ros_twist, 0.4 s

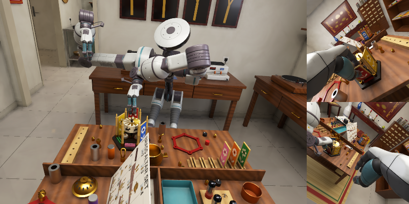R 422 -477 1154, 0 0 -100, 94 34 0, 24, tips 21 35 153, 30 80 155, 6 81 154. L 547 -142 888, 30 12 -95, -93 -18 -32, 2, tips 20 -48 154, 31 -70 154, 5 -69 153. Base. Camera 1547 155 1475, -88 -15 -44, -21 97 8

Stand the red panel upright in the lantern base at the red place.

right_twist: {linear: {x: 0.000, y: 0.000, z: 0.000}, angular: {x: 0.00, y: 0.00, z: 0.00}}
right_gripper: {position: 0.024}
right_thumb: {thumb_x: 0.000, thumb_y: 0.000, thumb_z: 0.000}
right_index: {index_x: 0.000, index_y: 0.000, index_z: 0.000}
right_middle: {middle_x: 0.000, middle_y: 0.000, middle_z: 0.000}
left_twist: {linear: {x: -0.003, y: 0.000, z: -0.006}, angular: {x: -0.01, y: 0.07, z: 0.00}}
left_gripper: {position: 0.000}
left_thumb: {thumb_x: 0.000, thumb_y: 0.000, thumb_z: 0.000}
left_index: {index_x: 0.000, index_y: 0.000, index_z: 0.000}
left_middle: {middle_x: 0.000, middle_y: 0.000, middle_z: 0.000}
cmd_vel: {linear: {x: 0.000, y: 0.000}, angular: {z: 0.000}}
